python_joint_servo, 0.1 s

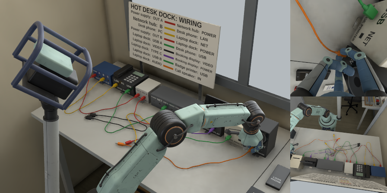R joints 28 31 63 18 64 -27, 611 -247 46, 24 7 -97, 97 -10 23, 20, tips 0 29 102, 11 7 147, -11 7 147. Torso joints 41. Base. Camera -510 -717 1179, 60 56 -58, 65 -76 -7
arm.servo_j([0.481, 0.537, 1.093, 0.312, 1.121, -0.476])
arm.gripper.move(0.020)
arm.move_thumb(0.000, 0.029, 0.102)
arm.move_index(0.011, 0.007, 0.147)
arm.move_middle(-0.011, 0.007, 0.147)
torso.move(0.041)
base.move(0.000, 0.000, 0.000)

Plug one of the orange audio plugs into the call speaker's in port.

arm.servo_j([0.458, 0.509, 1.141, 0.257, 1.059, -0.459])
arm.move_thumb(0.000, 0.029, 0.103)
arm.move_index(-0.011, 0.005, 0.135)
arm.move_middle(0.012, 0.006, 0.136)
